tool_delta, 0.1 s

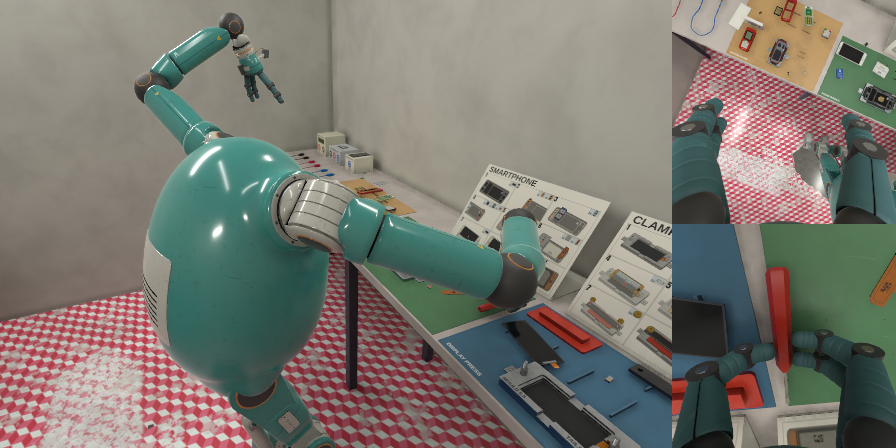R 417 614 815, -1 100 1, -34 -1 94, 14, tips 0 -16 129, 12 14 130, -12 15 130. L -237 148 1347, 31 91 29, 70 -1 -71, 126, tips 0 75 145, 12 -74 147, -12 -74 147. Base. Camera 626, -1 42 91, 100 2 0

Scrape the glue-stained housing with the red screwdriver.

R500500458500500500486t500505498i500496498m500497499 L500500500 B500500500
